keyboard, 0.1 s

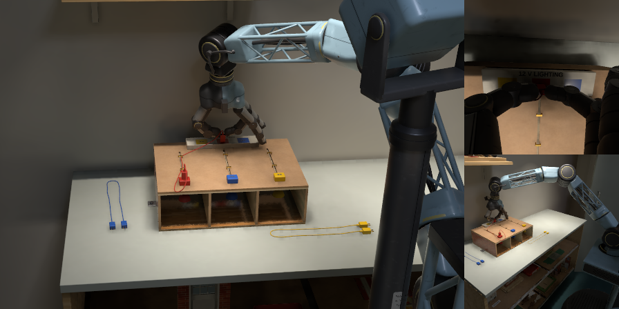R -4 845 1767, 3 97 24, 99 -6 12, 7, tips 0 -16 157, 30 107 171, 0 14 159, -30 100 174. Base. Camera 985, 1 45 89, 100 -2 0

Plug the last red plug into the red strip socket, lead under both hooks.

> r3 z5 thumb 0 -4 1 middle 0 6 2 ring 0 4 -4
